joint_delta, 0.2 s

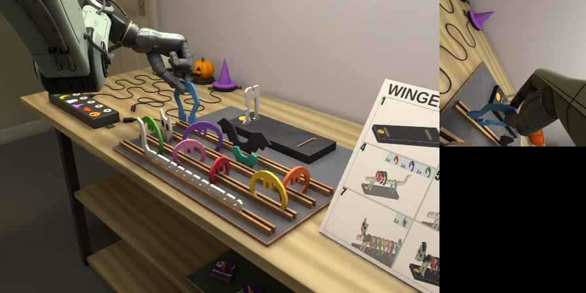R joints -74 42 58 -58 -95 42, 438 552 137, 31 -50 -81, 94 26 20, 0, tips 19 45 148, 23 62 149, 8 53 76, -14 51 68. Torso joints 615. Base. Camera 108 -402 464, 36 82 -44, 91 -41 -1

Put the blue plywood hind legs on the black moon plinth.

R520435629513543402501t504530487i505470484m500500500r500500500 B500500500
